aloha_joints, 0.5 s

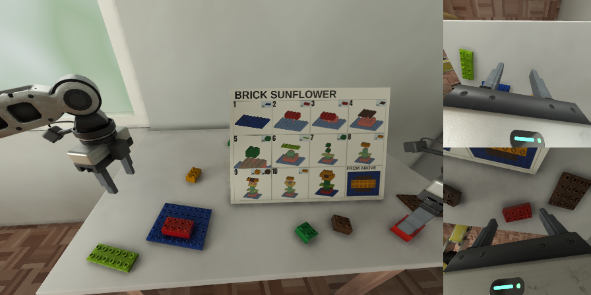R joints 123 81 -121 111 -85 89 -3, 372 -394 788, 0 1 -100, 52 -85 0, 88. L joints 99 68 -89 116 97 -97 -45, 382 292 819, 1 0 -100, 100 -5 1, 55. Torso joints 218. Base. Camera 128 10 1109, 82 9 -57, 11 -99 0
[1.723, 1.194, -1.552, 2.031, 1.688, -1.688, -0.778, 0.50, 2.144, 1.415, -2.115, 1.932, -1.479, 1.560, -0.059, 0.80, 0.218, 0.000, 0.000, 0.000]

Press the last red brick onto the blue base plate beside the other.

[1.723, 1.194, -1.552, 2.031, 1.687, -1.688, -0.778, 0.50, 2.120, 1.421, -2.126, 1.937, -1.497, 1.531, -0.064, 0.80, 0.218, 0.000, 0.000, 0.000]
